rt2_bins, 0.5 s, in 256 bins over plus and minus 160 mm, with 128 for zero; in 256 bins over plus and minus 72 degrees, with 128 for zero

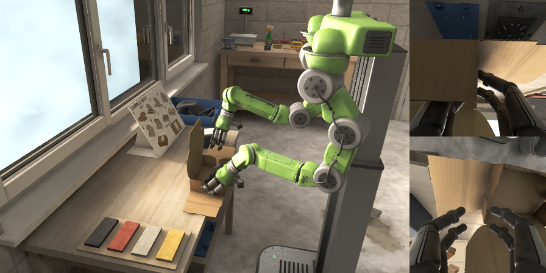R 475 -142 113, 28 13 -95, -22 97 7, 44, tips 18 -30 147, 18 30 146, -18 30 147, -18 -30 147. L 456 112 32, 67 0 -74, 0 100 0, 0, tips 19 4 145, 18 -8 146, -18 -8 145, -18 4 146. Base. Camera 190 1238 822, 22 -88 -43, -97 -24 0

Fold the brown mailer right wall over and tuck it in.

0 101 61 132 137 140 196 164 128 127 128 128 128 128 128 128 128 128 128 128 128 128 128 128 127 128 255 128 128 128 128 128 128 128 128 128 128 128 128 128 128 128
